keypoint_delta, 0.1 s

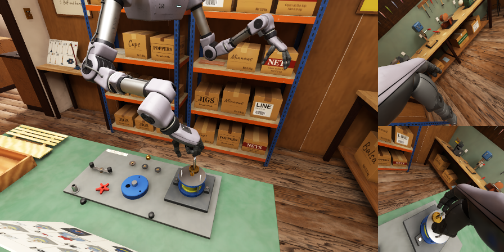R 9 449 512, 0 100 1, 97 0 23, 37, tips 15 20 124, 23 72 125, 5 73 125, -11 41 65, -27 38 59. L 472 258 1032, 0 100 0, -83 0 55, 96, tips 15 12 123, 26 -105 124, 5 -106 125, -16 -106 122, -40 -102 103. Base. Camera 612, 2 55 84, 100 -4 0

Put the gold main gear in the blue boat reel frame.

R500513499504500501496500499t499501500i500500500m500500500r500500500l500500500 L500500500 B500500500
